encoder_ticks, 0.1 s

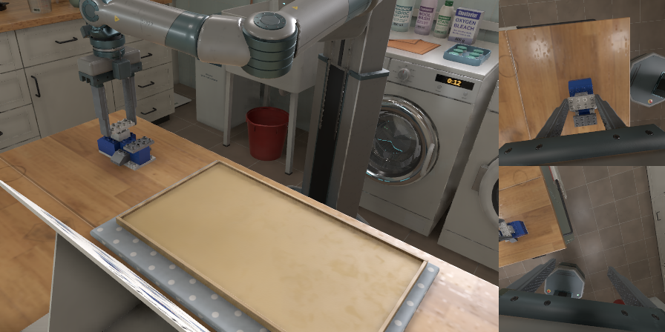R joints 99 30 -85 88 -82 99 -120, 654 -151 1114, 0 0 -100, 0 -100 0, 128. L joints 76 28 -73 79 75 -97 -15, 706 190 938, 0 0 -100, -89 -46 0, 63. Torso joints 736. Base. Camera 847 1099 1390, -40 -75 -53, -89 45 4
3177,2384,1078,3054,1111,3176,681,128,2911,2372,1217,2949,2907,941,1881,63,736,0,0,2048

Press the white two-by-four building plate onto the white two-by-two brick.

3177,2384,1078,3054,1111,3176,681,128,2913,2372,1218,2949,2908,939,1881,50,736,0,0,2048
